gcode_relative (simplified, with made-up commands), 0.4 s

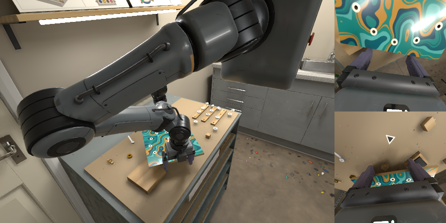R 403 38 97, -13 9 -99, -62 -78 1, 94. L 192 208 96, 13 -9 -99, -62 -79 -1, 94. Base. Camera -86 584 633, 55 -66 -52, -79 -61 -7

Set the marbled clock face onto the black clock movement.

T1 G91 G1 X13.9 Y-17.9 Z0.4 A0.0 B0.2 C13.9 S94.0
T2 G91 G1 X-18.5 Y-71.0 Z-1.1 A-0.3 B0.4 C13.9 S94.0
